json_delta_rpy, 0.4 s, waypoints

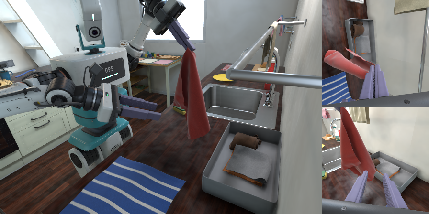R 509 -158 1179, 55 72 -41, 72 -66 -20, 40. L 536 39 1335, 68 -8 -73, 73 10 67, 2. Base. Camera 823 -566 1444, -52 73 -44, 83 55 -6

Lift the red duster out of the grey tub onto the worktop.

{"right": {"position": {"x": -6.9, "y": 10.4, "z": -11.8}, "rotation": {"roll": -4.6, "pitch": -8.7, "yaw": 10.4}}, "left": {"position": {"x": 0.8, "y": -3.8, "z": 1.8}, "rotation": {"roll": 3.6, "pitch": 0.6, "yaw": -1.5}, "grip": 0.00}, "base": {"forward": -0.1, "left": -0.1, "turn_left": 0.0}}
